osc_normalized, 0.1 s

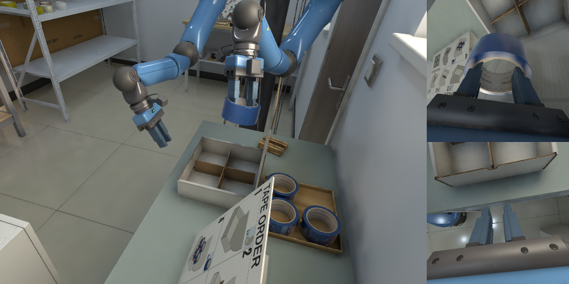R 656 -234 103, 0 50 -87, 100 0 0, 22. L 664 3 288, 40 14 -91, -70 68 -21, 50. Base. Camera 1283 68 607, -79 -17 -59, -26 96 7

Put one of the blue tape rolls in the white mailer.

[0.000, 0.000, 0.000, 0.000, 0.000, 0.000, 0.53, -0.059, 0.017, -0.149, 0.013, 0.056, 0.020, -0.14, 0.000, 0.000, 0.000]
